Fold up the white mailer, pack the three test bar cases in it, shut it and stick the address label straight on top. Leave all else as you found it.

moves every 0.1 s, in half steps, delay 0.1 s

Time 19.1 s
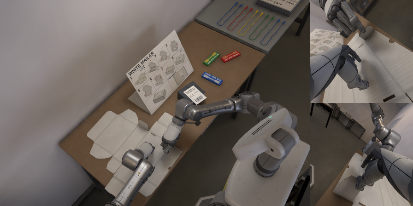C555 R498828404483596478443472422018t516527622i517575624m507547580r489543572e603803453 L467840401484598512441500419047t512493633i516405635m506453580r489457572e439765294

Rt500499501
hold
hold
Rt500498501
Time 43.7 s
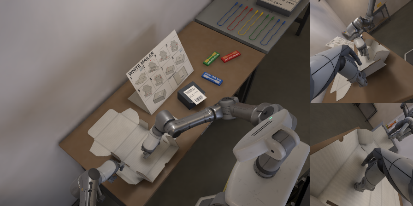C555 R472842409482597513441500419042t512510634i514590634m507547578r489544570e577804448 L436815371516597521440526424014t516471622i518428623m507453579r489456571e438745267

L478466531494502501500e488484541
L470486568486502505500
L471504589481500505500
L476516590479500507500t500498500i500501500
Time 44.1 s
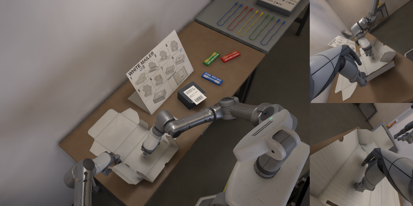C555 R472842409482597513441500419042t512510634i514590634m507547578r489544570e577804448 L431809379515598515439521423014t516471622i518428623m507453580r489456571e436741274

L482532585481500508500
L486544580481500511500t500492498i501507498m500500498r500500498e503512616
L489552580481500511500t500498500i500502500m500499500r500500501e512516621
L489550575484500511500t500495499i501505499m500500499r500500499e520520614
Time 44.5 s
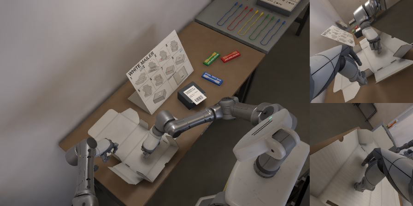C555 R472842409482597513441500419042t512510634i514590634m507547578r489544570e577804448 L427817396511599501438507422008t517467621i518432622m507453579r489456570e434744298

L496532548489500507500t500502501i500498501m500500501r500500501
L501512516
L500502500
hold
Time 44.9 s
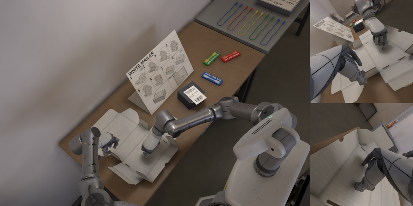C555 R472842410482597513441500419042t512511633i514590634m507547578r489544570e577804448 L426822404508599494438500421009t517467622i518431623m507453580r489457571e437746314

L500504500
L502522501
L501542498
L501550498
